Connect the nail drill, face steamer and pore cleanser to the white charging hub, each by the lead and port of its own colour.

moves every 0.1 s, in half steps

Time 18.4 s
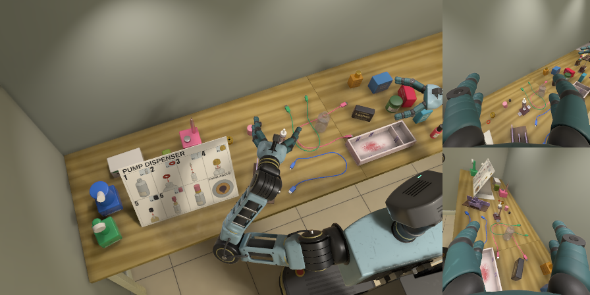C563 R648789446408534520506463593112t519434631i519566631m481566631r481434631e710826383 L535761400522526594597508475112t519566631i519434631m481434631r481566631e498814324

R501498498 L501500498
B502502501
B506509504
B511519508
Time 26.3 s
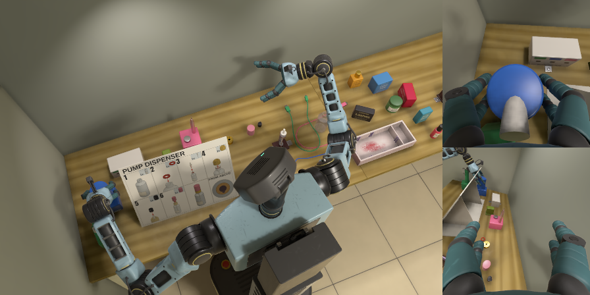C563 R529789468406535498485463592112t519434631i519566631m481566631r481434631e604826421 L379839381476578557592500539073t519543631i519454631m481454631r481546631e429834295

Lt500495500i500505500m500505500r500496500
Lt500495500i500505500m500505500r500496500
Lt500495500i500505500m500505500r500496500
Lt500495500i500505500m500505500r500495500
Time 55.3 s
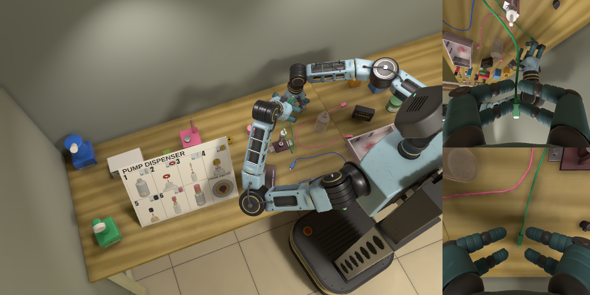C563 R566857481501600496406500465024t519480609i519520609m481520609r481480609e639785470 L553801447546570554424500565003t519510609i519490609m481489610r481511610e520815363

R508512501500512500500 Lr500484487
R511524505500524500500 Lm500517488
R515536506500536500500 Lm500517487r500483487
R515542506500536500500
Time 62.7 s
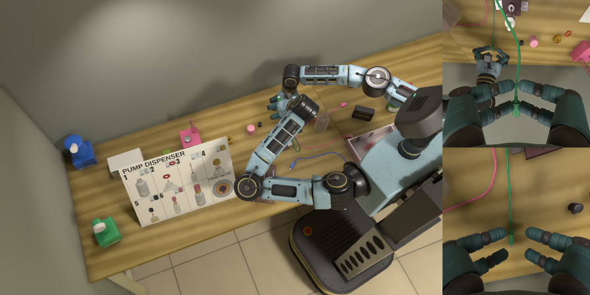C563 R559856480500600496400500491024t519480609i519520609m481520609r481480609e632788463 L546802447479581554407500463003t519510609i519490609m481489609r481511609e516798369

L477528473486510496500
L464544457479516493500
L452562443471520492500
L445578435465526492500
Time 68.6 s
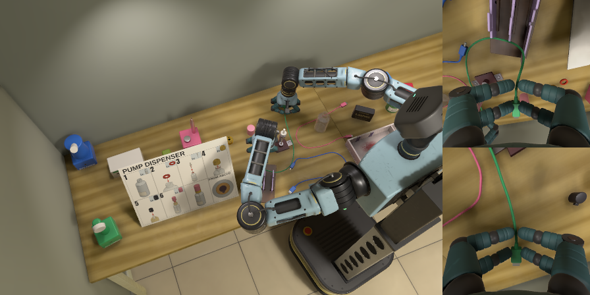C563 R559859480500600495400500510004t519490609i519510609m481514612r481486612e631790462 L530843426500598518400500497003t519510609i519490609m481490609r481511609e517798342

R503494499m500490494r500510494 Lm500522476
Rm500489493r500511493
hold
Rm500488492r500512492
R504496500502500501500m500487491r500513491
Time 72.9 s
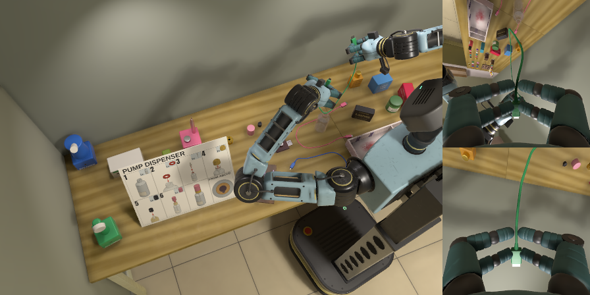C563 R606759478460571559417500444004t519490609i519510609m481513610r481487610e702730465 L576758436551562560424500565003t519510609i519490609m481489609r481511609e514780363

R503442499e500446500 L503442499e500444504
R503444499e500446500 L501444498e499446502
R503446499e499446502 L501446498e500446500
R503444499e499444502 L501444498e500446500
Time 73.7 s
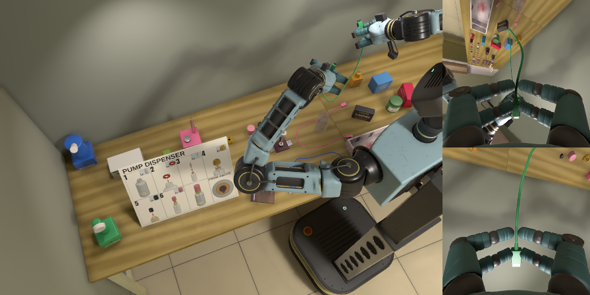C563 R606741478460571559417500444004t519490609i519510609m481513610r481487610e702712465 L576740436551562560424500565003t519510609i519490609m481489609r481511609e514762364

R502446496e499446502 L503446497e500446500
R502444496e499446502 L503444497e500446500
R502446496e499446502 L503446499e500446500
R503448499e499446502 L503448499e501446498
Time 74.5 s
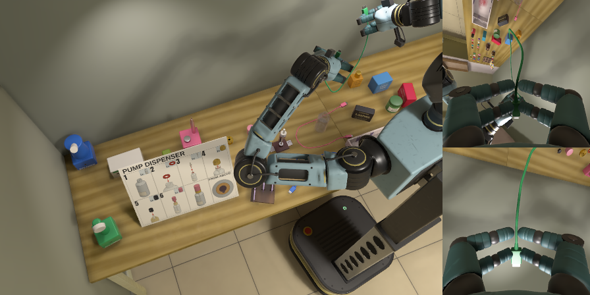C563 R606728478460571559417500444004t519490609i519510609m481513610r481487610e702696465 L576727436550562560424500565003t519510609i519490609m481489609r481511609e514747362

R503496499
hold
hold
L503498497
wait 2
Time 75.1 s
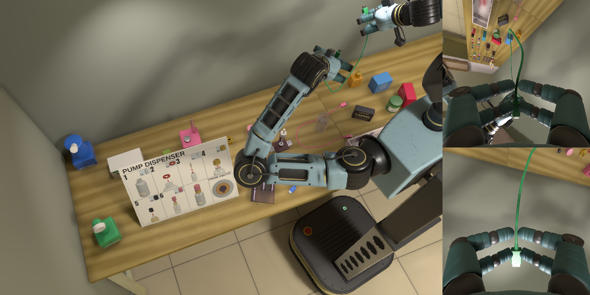C563 R606728478460571559417500444004t519490609i519510609m481513610r481487610e702696465 L576727436551562560424500565003t519510609i519490609m481489609r481511609e514747362

B501501501
Lm500522477 B502502503
B503504504
B504505505
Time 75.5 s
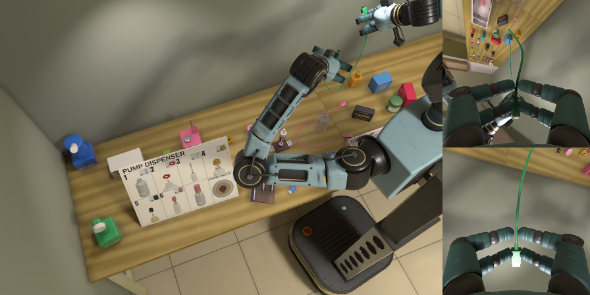C563 R605728478460571558417500444004t519490609i519510609m481513610r481487610e700696466 L575727436550563560423500564003t519510609i519490609m481489609r481511609e513747361

B505506506
B505506508
B506507509
B506508509
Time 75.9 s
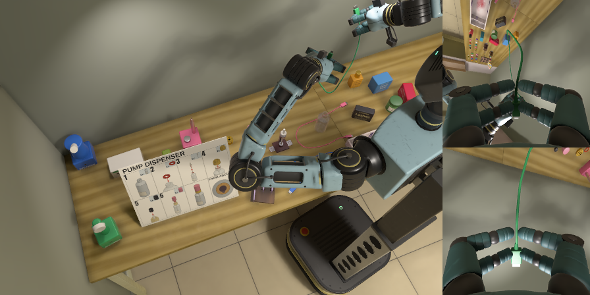C563 R600728478459571558418500442004t519490609i519510609m481513610r481487610e695696467 L571727435549562561422500563003t519510609i519490609m481489609r481511609e510747359

B507508509
B507508509
B507508510
B506508510
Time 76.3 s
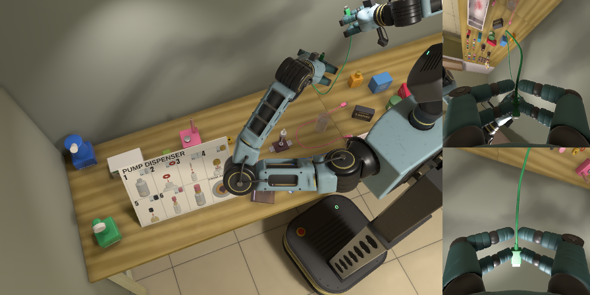C563 R592728477457571556420500440004t519490609i519510609m481513610r481487610e688696470 L564727433547562562420500560003t519510609i519490609m481489609r481511609e506747356

B506508509
B505507508
B505506507
B504505506
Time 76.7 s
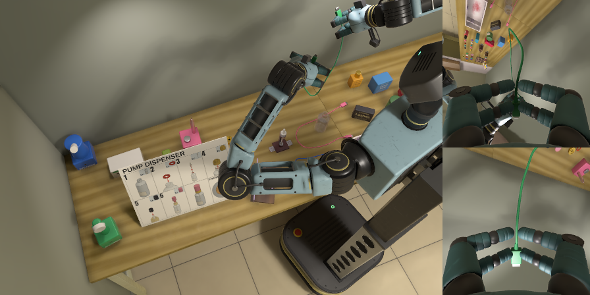C563 R585728476456571555422500438004t519490609i519510609m481513610r481487610e682696471 L559727432546562563419500558003t519510609i519490609m481489609r481511609e503747353

B503504504
B502503503
hold
hold
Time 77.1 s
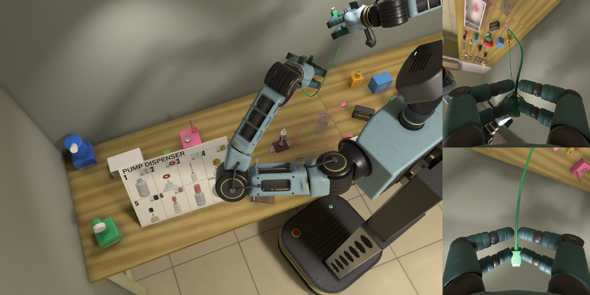C563 R583728476455571555422500437004t519490609i519510609m481513610r481487610e679696472 L556727431545562564418500558003t519510609i519490609m481489609r481511609e501747352

B501501501
B502503503
B503504505
B504505506
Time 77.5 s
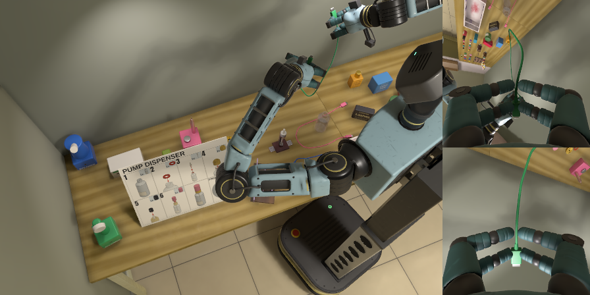C563 R581728476455571554423500436004t519490609i519510609m481513610r481487610e677696472 L555727431544563564418500557003t519510609i519490609m481489609r481511609e500747351

B505505506
B506506507
B506507508
B506508509
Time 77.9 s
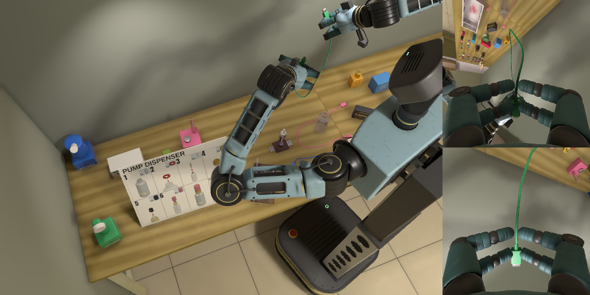C563 R575728475454571554424500435004t519490609i519510609m481513610r481487610e672696474 L551727430543562565417500555003t519510609i519490609m481489609r481511609e497747349

B506509510
B507509510
B507508509
B507507509
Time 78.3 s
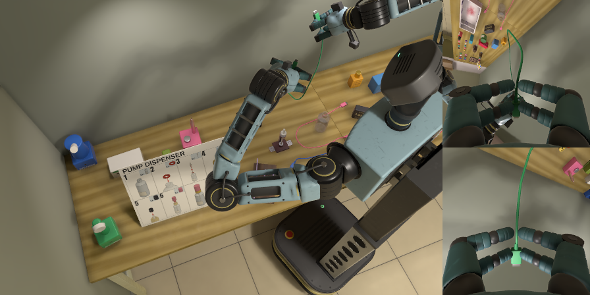C563 R568728473452571552426500433004t519490609i519510609m481513610r481487610e665696475 L544727427541562566415500553003t519510609i519490609m481489609r481511609e494747346

B506507509
B505507508
B504506506
B504505505
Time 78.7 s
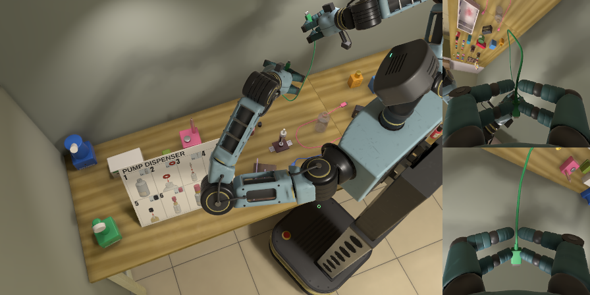C563 R562728473451571551428500431004t519490609i519510609m481513610r481487610e659696476 L540727426540562567414500551003t519510609i519490609m481489609r481511609e491747343

B503503504
B502502503
hold
B501501501
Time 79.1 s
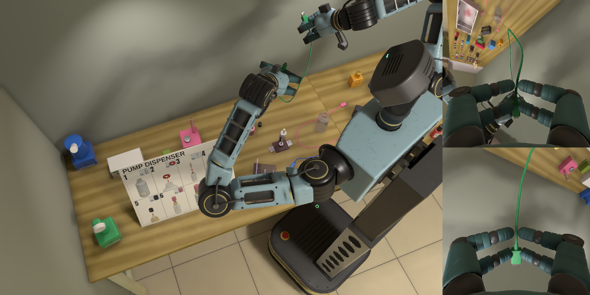C563 R560728472451571551428500430004t519490609i519510609m481513610r481487610e656696476 L538727425539562568413500550003t519510609i519490609m481489609r481511609e490747342

B501502502
B502503503
B503504505
B505505506
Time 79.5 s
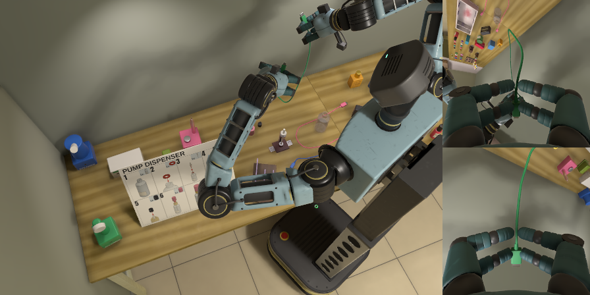C563 R558728472450571550429500430004t519490609i519510609m481513610r481487610e654696477 L536727424539562568413500549003t519510609i519490609m481489609r481511609e489747341

B505506507
B506507508
B506508509
B507508510
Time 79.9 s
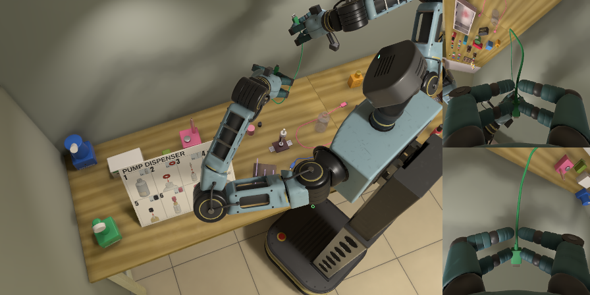C563 R553728471449571549430500428004t519490609i519510609m481513610r481487610e648696477 L532727423537563569412500548003t519510609i519490609m481489609r481511609e486747338

B507508510
B507508509
B506508509
B505508508
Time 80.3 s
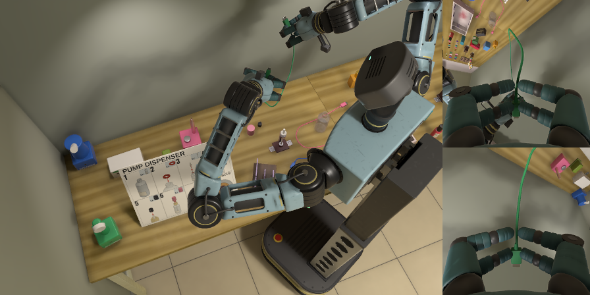C563 R545728468448571548433500426004t519490609i519510609m481513610r481487610e641696478 L525727420535562570411500545003t519510609i519490609m481489609r481511609e482747334

B505507508
B505506507
B504504506
B503503504
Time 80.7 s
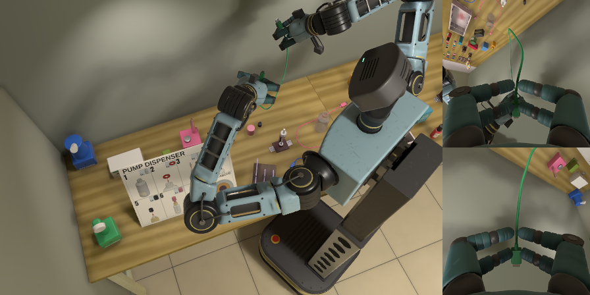C563 R540728467447571547434500425004t519490609i519510609m481513610r481487610e636696479 L521727418534562571410500543003t519510609i519490609m481489609r481511609e480747331

B502502502
hold
B500501501
B501502502
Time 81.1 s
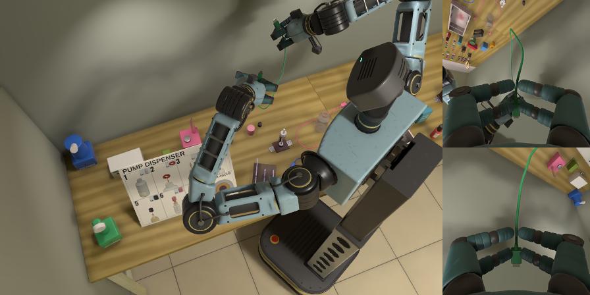C563 R539728466447571546434500425004t519490609i519510609m481513610r481487610e634696479 L520727418533562571410500543003t519510609i519490609m481489609r481511609e479747331

B503503504
B504504505
B504505506
B505507507
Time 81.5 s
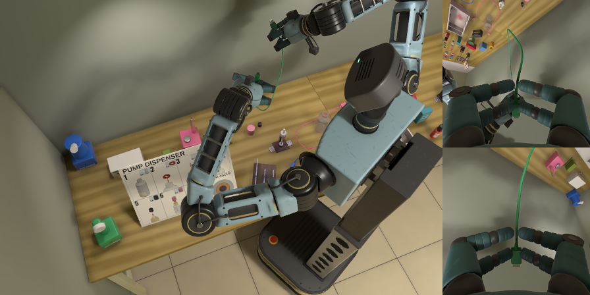C563 R535728466446571546435500424004t519490609i519510609m481513610r481487610e631696479 L518727417532563571409500541003t519510609i519490609m481489609r481511609e478747329

B506508508
B507508509
B506508510
B506508510
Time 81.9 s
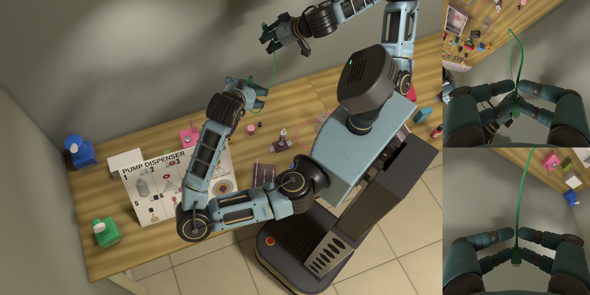C563 R529728463445571544437500422004t519490609i519510609m481513610r481487610e624696479 L513727414531562572408500539003t519510609i519490609m481489609r481511609e475747325

B506508509
B507508509
B506507508
B505506507
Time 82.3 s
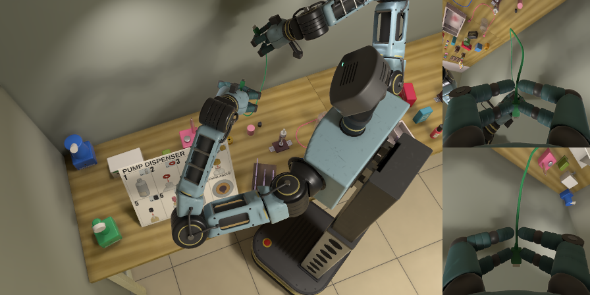C563 R522728461444571543440500420004t519490609i519510609m481513610r481487610e617696479 L507727411529562573407500537003t519510609i519490609m481489609r481511609e472747321

B505505506
B504505506
B503504504
B501502502
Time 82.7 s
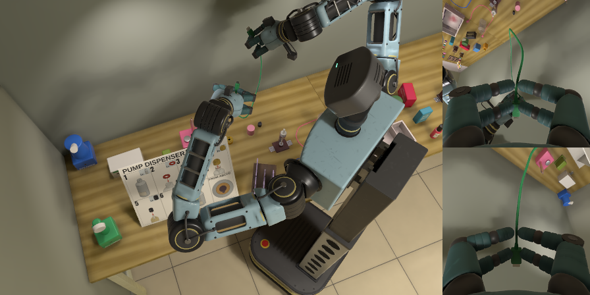C563 R518728459443571542441500419004t519490609i519510609m481513610r481487610e613696479 L504727409528562573406500535003t519510609i519490609m481489609r481511609e470747319

hold
B501501501
B502502503
B503503504
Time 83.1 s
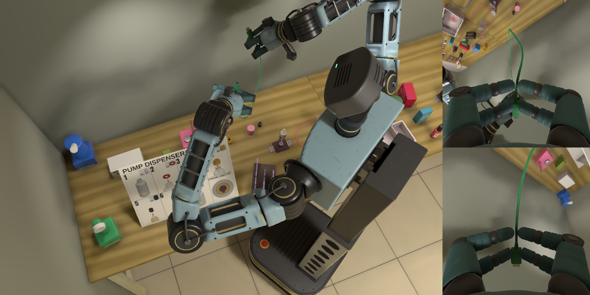C563 R518728459443571542441500419004t519490609i519510609m481513610r481487610e612696479 L504727409527563573406500535003t519510609i519490609m481489609r481511609e470747318

B503504505
B504506506
B505507508
B506507508
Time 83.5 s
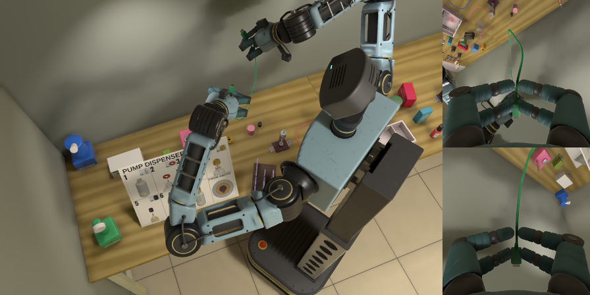C563 R513728457442571540443500418004t519490609i519510609m481513610r481487610e607696479 L500727407526563574406500533003t519510609i519490609m481489609r481511609e468747316

B507507509
B507508509
B507508510
Lr500478477 B506508509
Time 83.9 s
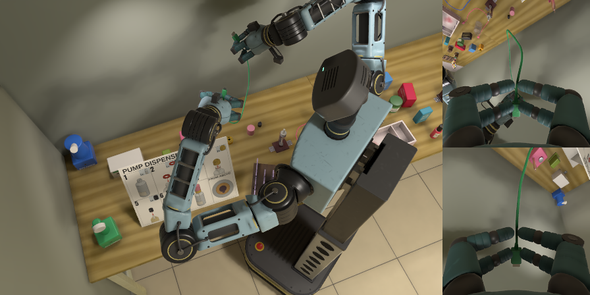C563 R507728454441571539445500417004t519490609i519510609m481513610r481487610e600696479 L495727404524563574405500530003t519510609i519490609m481489609r481511609e466747312

B506508509
B506508509
B506507508
B505506507
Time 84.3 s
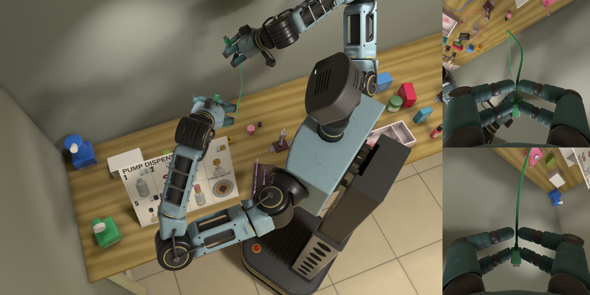C563 R501728451440571537447500415004t519490609i519510609m481513610r481487610e593696478 L490727400522562575404500528003t519510609i519490609m481489609r481511609e463747308

B504505506
B503504504
B502502503
hold
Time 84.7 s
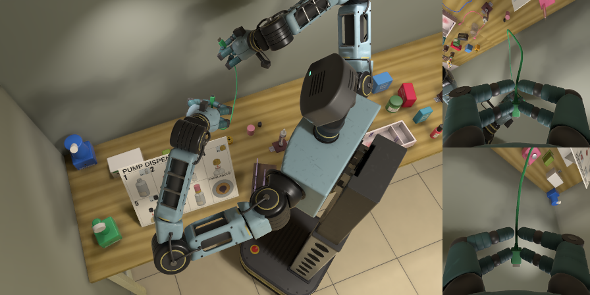C563 R497728450440571537448500415004t519490609i519510609m481513610r481487610e590696478 L488727399521562575404500527003t519510609i519490609m481489609r481511609e462747306

B501501501
B501502501
B502503503
B503504505
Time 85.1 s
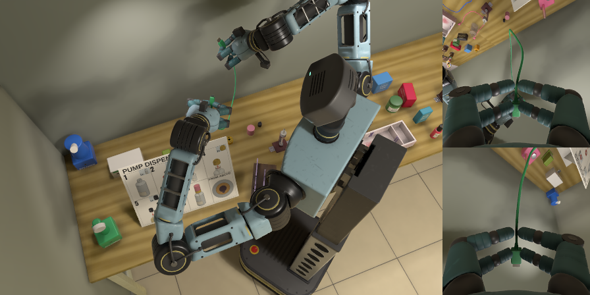C563 R497728449439571536449500414004t519490609i519510609m481513610r481487610e588696478 L487727398521563575404500526003t519510609i519490609m481489609r481511609e462747305

B504505506
B505506507
B506507508
B506507508
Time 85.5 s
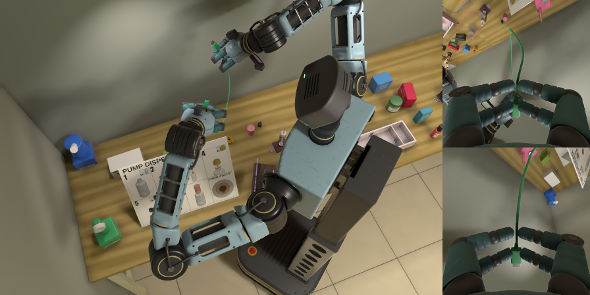C563 R492728447439571535450500413004t519490609i519510609m481513610r481487610e583696477 L483727395519562576403500524003t519510609i519490609m481489609r481511609e460747302

B506508509
B507508510
B507508510
B507508509
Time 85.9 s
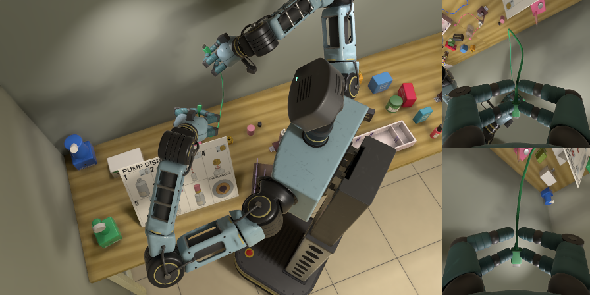C563 R485728443438571533453500412004t519490609i519510609m481513610r481487610e576696476 L478727392517562576402500522003t519510609i519490609m481489609r481511609e458747298

B506508509
B506507508
B505506507
B504505506
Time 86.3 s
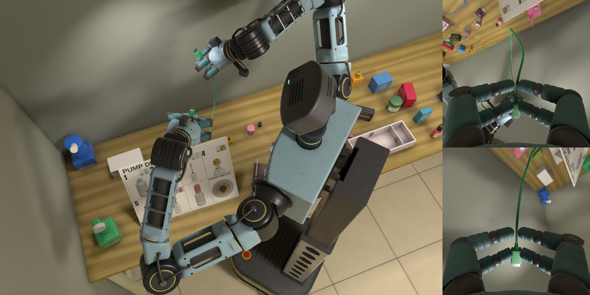C563 R480728440437571532455500411004t519490609i519510609m481513610r481487610e570696475 L474727388515562577402500519003t519510609i519490609m481489609r481511609e456747294

B503504505
B503503504
hold
B501501501
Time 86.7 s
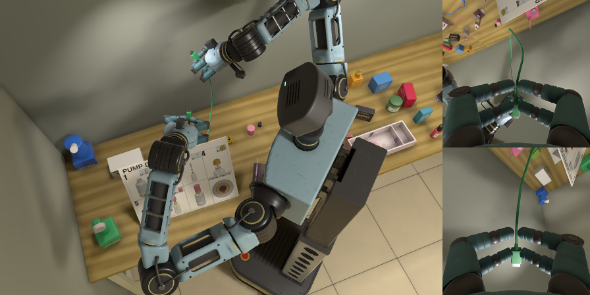C563 R477728438436571531456500410004t519490609i519510609m481513610r481487610e567696475 L472727387514562577402500518003t519510609i519490609m481489609r481511609e455747292

B500501501
B501502502
B503504504
B504505505
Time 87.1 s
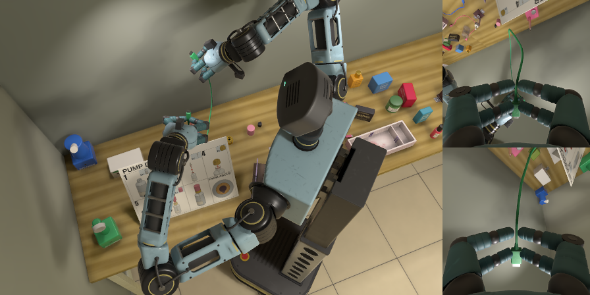C563 R477728438436571531456500410004t519490609i519510609m481513610r481487610e565696474 L472727386514563577402500518003t519510609i519490609m481489609r481511609e454747291

B505506507
B505506507
B506507508
B506508509
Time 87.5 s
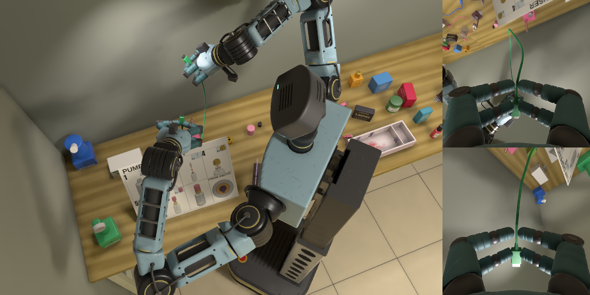C563 R471728435436571529458500409004t519490609i519510609m481513610r481487610e560696473 L467727383512562577401500516003t519510609i519490609m481489609r481511609e453747288

B507508510
B507508510
B507508509
B506508509
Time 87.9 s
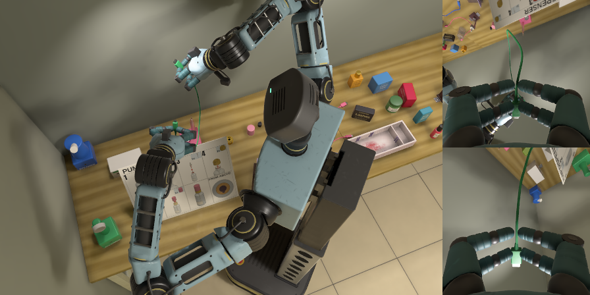C563 R465728430435571528461500408004t519490609i519510609m481513610r481487610e552696472 L463727379510562577401500513003t519510609i519490609m481489609r481511609e451747283

B506507508
B505507508
B505506507
B504505506
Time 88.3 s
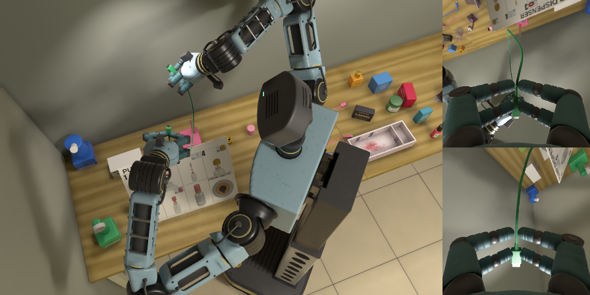C563 R460728427434571526463500407004t519490609i519510609m481513610r481487610e547696470 L459727375508562578401500510003t519510609i519490609m481489609r481511609e449747279

B503504504
B502503503
hold
hold
